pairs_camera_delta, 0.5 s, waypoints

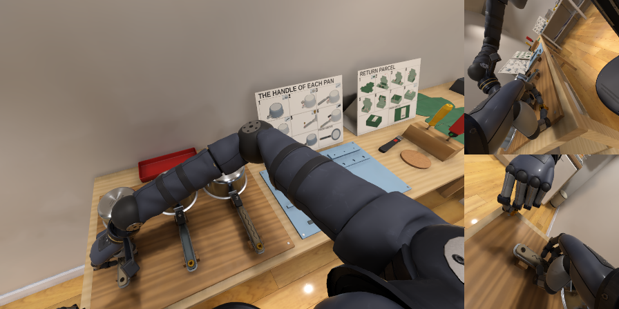R -302 290 532, 3 63 77, -92 31 -22, 9, tips 18 29 107, 19 63 109, 7 44 68, -10 40 60, -21 40 55. L -319 386 435, 16 35 92, -88 47 -3, 5, tips 20 -32 107, 20 -59 108, 7 -45 63, -10 -42 56, -22 -42 50. Base. Head -23 46. Camera 1403, 0 -70 -72

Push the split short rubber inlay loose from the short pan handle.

R: position x=+0 y=-1 z=-2 rotation rx=-0.7 ry=-0.1 rz=+0.0 grip=-9 thumb thumb_x=+2 thumb_y=+22 thumb_z=-13 index index_x=+4 index_y=-21 index_z=-14 middle middle_x=+0 middle_y=+1 middle_z=-5 ring ring_x=+0 ring_y=+1 ring_z=-4 little little_x=+0 little_y=+2 little_z=-3 | L: position x=+0 y=+0 z=+0 grip=-5 thumb thumb_x=+0 thumb_y=-11 thumb_z=-5 index index_x=+1 index_y=+11 index_z=-6 middle middle_x=+0 middle_y=+0 middle_z=+0 ring ring_x=+0 ring_y=+0 ring_z=+0 little little_x=+0 little_y=+0 little_z=+0 | base forward=+0 left=+0 turn_left=+0.0 | head pan=-0.1 tilt=+0.0
